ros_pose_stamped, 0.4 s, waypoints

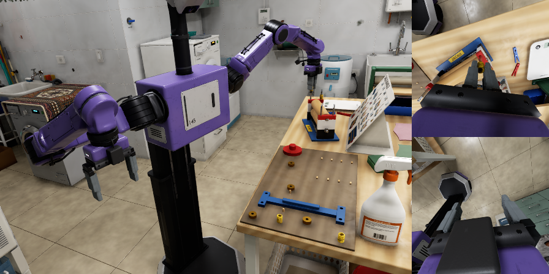R 259 -460 270, 0 0 -100, 0 -100 0, 94. L 213 772 207, -1 0 -100, 15 99 -1, 16. Base. Camera 864 -729 661, -64 64 -42, 73 68 -9
right_pose: {position: {x: 0.2591, y: -0.4602, z: 0.2698}, orientation: {x: 1.000, y: 0.000, z: 0.000, w: 0.000}}
right_gripper: {position: 0.0940}
left_pose: {position: {x: 0.2127, y: 0.7722, z: 0.2071}, orientation: {x: -0.076, y: -0.997, z: 0.003, w: 0.003}}
left_gripper: {position: 0.0162}
base: {forward: 0.0000, left: 0.0000, turn_left: 0.000}

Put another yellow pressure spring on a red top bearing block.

left_pose: {position: {x: 0.2126, y: 0.7717, z: 0.1904}, orientation: {x: -0.075, y: -0.997, z: 0.002, w: 0.003}}
left_gripper: {position: 0.0091}
